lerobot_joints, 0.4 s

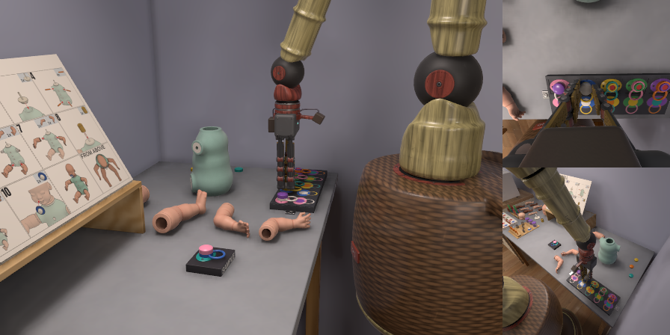R joints 37 -2 43 115 0 24 -23, 329 -226 50, -1 1 -100, -26 -97 -1, 25. Torso joints 245. Base. Camera 460 936 437, -3 -96 -29, -100 4 -1
{"j1.pos": 37.4, "j2.pos": -1.8, "j3.pos": 42.9, "j4.pos": 115.5, "j5.pos": 0.4, "j6.pos": 23.8, "j7.pos": -22.6, "grip.pos": 19, "t1.pos": 245.0, "forward.pos": 0.0, "left.pos": 0.0, "turn_left.pos": 0.0}

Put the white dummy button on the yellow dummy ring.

{"j1.pos": 37.3, "j2.pos": -1.9, "j3.pos": 42.7, "j4.pos": 115.3, "j5.pos": 0.4, "j6.pos": 24.2, "j7.pos": -22.6, "grip.pos": 12, "t1.pos": 245.2, "forward.pos": -0.2, "left.pos": -0.2, "turn_left.pos": 0.0}
